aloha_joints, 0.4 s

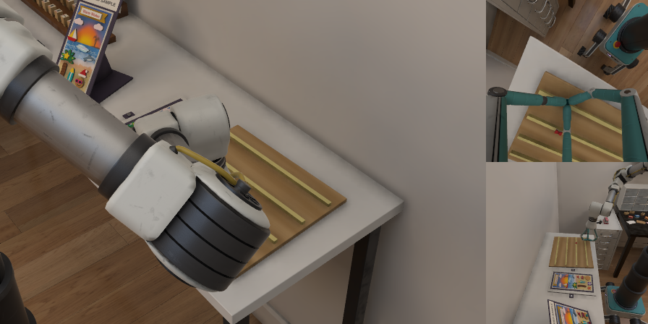R joints 41 56 -90 121 39 -71 -20, 382 -213 16, 8 0 -100, -8 100 0, 6, tips 0 -8 167, 9 5 168, -8 5 168. Torso joints 532. Base. Camera -70 -912 925, 45 62 -65, 81 -59 0
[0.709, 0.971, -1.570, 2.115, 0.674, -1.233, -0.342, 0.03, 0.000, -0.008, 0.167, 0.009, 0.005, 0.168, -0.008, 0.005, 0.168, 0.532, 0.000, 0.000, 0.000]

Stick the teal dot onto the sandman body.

[0.707, 0.680, -1.578, 2.070, 0.632, -1.425, -0.142, 0.00, 0.000, -0.003, 0.164, 0.001, 0.001, 0.163, 0.000, 0.001, 0.163, 0.531, 0.000, 0.000, 0.000]
